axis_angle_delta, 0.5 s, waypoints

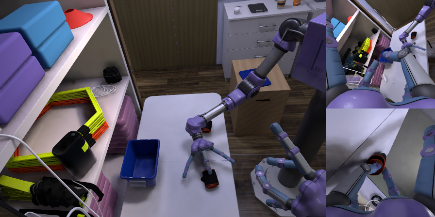R 675 -158 46, 31 87 -39, 20 34 92, 4, tips 0 -10 181, 138 0 164, 1 14 183, -138 0 164. L 726 144 554, 0 -97 -23, -100 2 -8, 24, tips 0 22 179, 146 0 157, 0 -22 179, -146 0 158. Camera 1078 303 1140, -30 -66 -69, -83 54 -15

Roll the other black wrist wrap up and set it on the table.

right position: -0.8 -0.3 -0.2; rotation: -0.44 0.82 -0.36 2.0; gripper: 0.0; thumb: 0.0 0.6 -0.3; index: 0.2 0.0 -0.2; middle: 0.0 -1.1 -0.5; ring: -0.3 0.0 -0.2
left position: 0.0 0.0 0.0; gripper: 2.4; thumb: 0.0 0.1 0.0; index: 0.0 0.0 0.0; middle: 0.0 0.0 -0.1; ring: 0.1 0.0 0.1
